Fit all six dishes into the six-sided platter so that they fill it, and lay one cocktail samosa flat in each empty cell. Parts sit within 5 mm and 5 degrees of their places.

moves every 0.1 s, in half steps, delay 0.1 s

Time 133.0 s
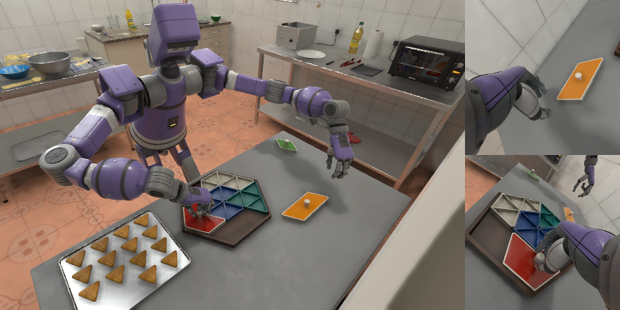C538 R477670388501600500591499542024t514525624i525564625m506564625r490543557e384620388 L597654424500600500480499598034t515478624i524429626m507429625r490460566e552614507

Ri499505500r500499505
R500498500r500499505
R498488499r500499504 L493504492
R494474495500504500500t500497500i500503500m501503500r500499503 L481508484
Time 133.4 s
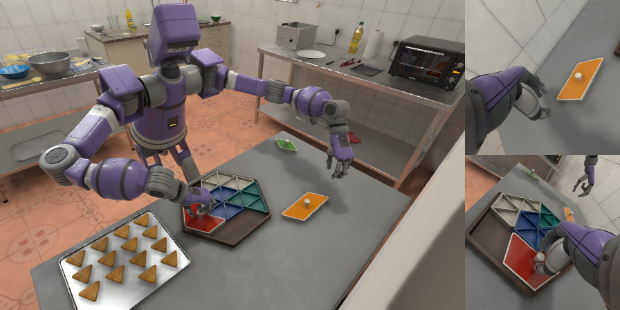C538 R477670388501600500591500542033t515523624i524571625m506571625r490541564e383619388 L597654424500600500480499598034t515478624i524429626m507429625r490460566e552614507

R476458486500512500500t500492500i500509500m501508500 L463516468
R455450473500522500500 L447524455
R438454462500530500500 L434530444
R430466458502534501500 L431532441e490512475
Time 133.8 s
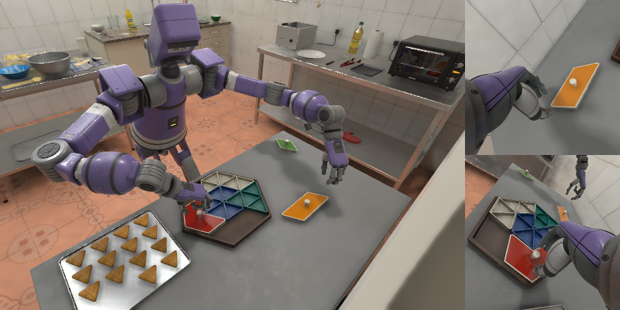C538 R470661384501600500595499531048t515516624i524579625m507578625r490540566e374614391 L588658416500600501480499598034t515478624i524429626m507429625r490460566e550617504

R427474454502536501500 L435536442
R427480454500536500500 L442532451
R425484453500538500500 L459528466
R422484454500538500500 L477520479
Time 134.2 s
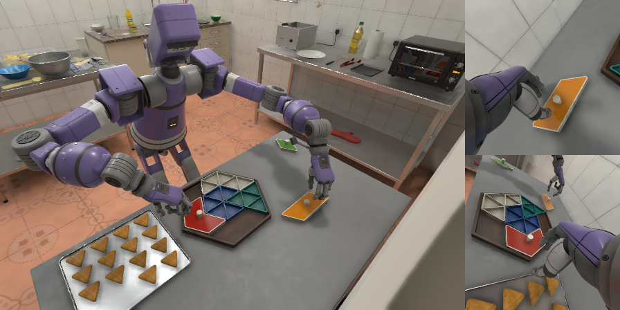C538 R454655374501600500600499504050t515515624i524580625m507579625r490540566e360609398 L575665405500600501480499598034t515478624i524429626m507429625r490460566e548620498

R424484455499536502500 L491510491
R427484454499536502500
R425486453500538500500
R426488456500538500500
